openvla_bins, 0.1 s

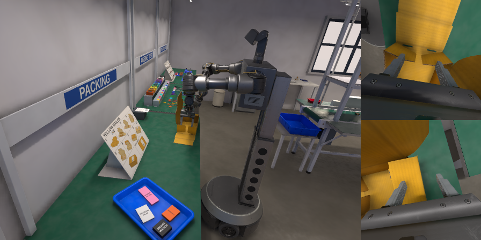R 93 -84 1788, -50 75 43, 17 -40 90, 72. L 50 35 1577, -9 90 43, -98 -16 13, 75. Base. Camera 774, 8 -90 -42

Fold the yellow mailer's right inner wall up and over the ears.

123 137 127 128 128 128 156 128 128 128 128 128 128 175 128 128 128
